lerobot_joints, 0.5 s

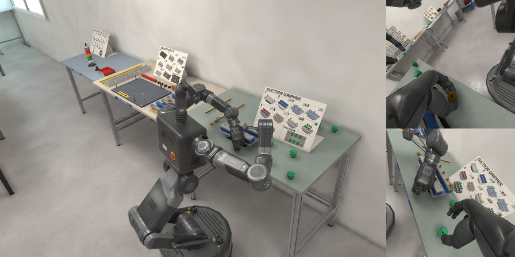R joints 120 82 -94 127 104 -66 1, 379 -261 1003, 0 0 -100, 70 71 0, 47, tips 15 16 125, 24 77 126, 6 77 126, -10 40 66, -21 39 59. L joints 99 24 -100 108 110 -48 -35, 350 -53 868, 0 0 -100, 34 94 0, 21, tips 15 -28 124, 23 -63 125, 6 -64 125, -10 -40 64, -21 -39 57. Torso joints 225. Base. Camera -577 -1288 2066, 39 74 -55, 85 -52 -11
{"right_j1.pos": 119.7, "right_j2.pos": 82.1, "right_j3.pos": -94.3, "right_j4.pos": 127.3, "right_j5.pos": 103.6, "right_j6.pos": -66.2, "right_j7.pos": 1.5, "right_grip.pos": 49, "right_thumb_x.pos": 15.4, "right_thumb_y.pos": 15.7, "right_thumb_z.pos": 124.9, "right_index_x.pos": 23.8, "right_index_y.pos": 77.2, "right_index_z.pos": 125.6, "right_middle_x.pos": 5.8, "right_middle_y.pos": 77.4, "right_middle_z.pos": 125.6, "right_ring_x.pos": -9.9, "right_ring_y.pos": 40.0, "right_ring_z.pos": 66.1, "right_little_x.pos": -21.1, "right_little_y.pos": 39.0, "right_little_z.pos": 59.4, "left_j1.pos": 98.5, "left_j2.pos": 23.9, "left_j3.pos": -99.8, "left_j4.pos": 108.2, "left_j5.pos": 109.8, "left_j6.pos": -48.4, "left_j7.pos": -34.7, "left_grip.pos": 22, "left_thumb_x.pos": 15.4, "left_thumb_y.pos": -27.7, "left_thumb_z.pos": 124.1, "left_index_x.pos": 23.5, "left_index_y.pos": -62.7, "left_index_z.pos": 125.0, "left_middle_x.pos": 6.0, "left_middle_y.pos": -64.2, "left_middle_z.pos": 124.8, "left_ring_x.pos": -9.8, "left_ring_y.pos": -40.0, "left_ring_z.pos": 63.7, "left_little_x.pos": -21.0, "left_little_y.pos": -39.1, "left_little_z.pos": 57.5, "t1.pos": 225.4, "forward.pos": 0.0, "left.pos": 0.0, "turn_left.pos": 0.0}

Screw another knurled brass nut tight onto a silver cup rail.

{"right_j1.pos": 119.6, "right_j2.pos": 82.1, "right_j3.pos": -94.3, "right_j4.pos": 127.3, "right_j5.pos": 103.5, "right_j6.pos": -66.2, "right_j7.pos": 1.5, "right_grip.pos": 49, "right_thumb_x.pos": 15.3, "right_thumb_y.pos": 15.1, "right_thumb_z.pos": 124.6, "right_index_x.pos": 23.7, "right_index_y.pos": 76.9, "right_index_z.pos": 125.9, "right_middle_x.pos": 5.8, "right_middle_y.pos": 77.5, "right_middle_z.pos": 125.7, "right_ring_x.pos": -10.0, "right_ring_y.pos": 40.0, "right_ring_z.pos": 65.9, "right_little_x.pos": -20.8, "right_little_y.pos": 39.0, "right_little_z.pos": 59.4, "left_j1.pos": 104.8, "left_j2.pos": 24.1, "left_j3.pos": -94.8, "left_j4.pos": 107.5, "left_j5.pos": 115.9, "left_j6.pos": -53.5, "left_j7.pos": -32.0, "left_grip.pos": 6, "left_thumb_x.pos": 16.2, "left_thumb_y.pos": -37.5, "left_thumb_z.pos": 121.8, "left_index_x.pos": 22.7, "left_index_y.pos": -58.7, "left_index_z.pos": 123.8, "left_middle_x.pos": 5.9, "left_middle_y.pos": -59.3, "left_middle_z.pos": 124.0, "left_ring_x.pos": -9.7, "left_ring_y.pos": -39.9, "left_ring_z.pos": 58.3, "left_little_x.pos": -20.6, "left_little_y.pos": -39.2, "left_little_z.pos": 53.2, "t1.pos": 225.7, "forward.pos": 0.0, "left.pos": -0.1, "turn_left.pos": 0.0}
